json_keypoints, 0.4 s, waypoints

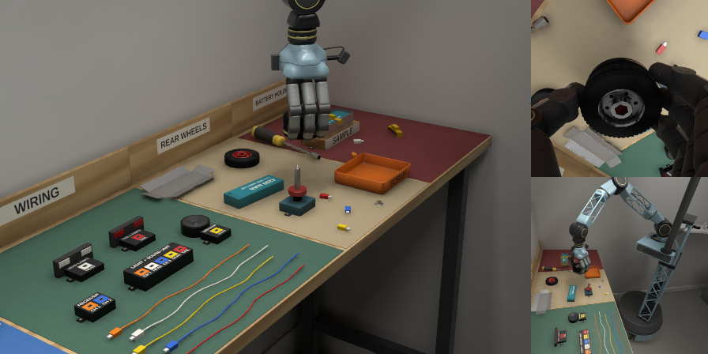R 409 622 144, -1 0 -100, -100 -7 1, 77, tips 0 -50 176, 30 40 178, 0 50 178, -30 40 178. Base. Camera -1209 875 712, 92 -10 -39, -11 -99 -2
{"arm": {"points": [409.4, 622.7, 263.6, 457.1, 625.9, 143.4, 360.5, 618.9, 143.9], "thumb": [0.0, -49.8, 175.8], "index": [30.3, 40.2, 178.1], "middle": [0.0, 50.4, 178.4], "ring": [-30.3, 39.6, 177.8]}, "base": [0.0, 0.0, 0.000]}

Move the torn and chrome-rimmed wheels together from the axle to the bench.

{"arm": {"points": [438.4, 616.3, 214.3, 479.7, 619.4, 94.2, 396.7, 612.7, 94.3], "thumb": [0.0, -29.3, 172.9], "index": [30.3, 31.2, 176.8], "middle": [0.0, 34.7, 177.0], "ring": [-30.3, 31.9, 176.7]}, "base": [-0.1, 0.0, 0.000]}
